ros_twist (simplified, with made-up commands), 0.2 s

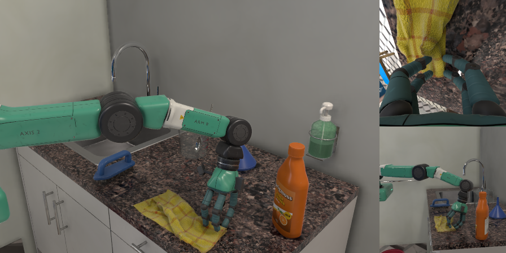R 602 -318 18, -31 -10 -95, 93 18 -32, 21, tips 18 -29 147, 18 8 146, -18 8 147, -18 -30 147. Camera 8 -855 636, 62 68 -39, 74 -67 1

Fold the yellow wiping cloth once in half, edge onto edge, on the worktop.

twist: {linear: {x: 0.000, y: 0.000, z: 0.000}, angular: {x: 0.00, y: 0.00, z: 0.00}}
gripper: {position: 0.007}
thumb: {thumb_x: 0.000, thumb_y: 0.033, thumb_z: 0.000}
index: {index_x: 0.000, index_y: 0.000, index_z: 0.000}
middle: {middle_x: 0.000, middle_y: 0.000, middle_z: 0.000}
ring: {ring_x: 0.000, ring_y: 0.032, ring_z: 0.001}
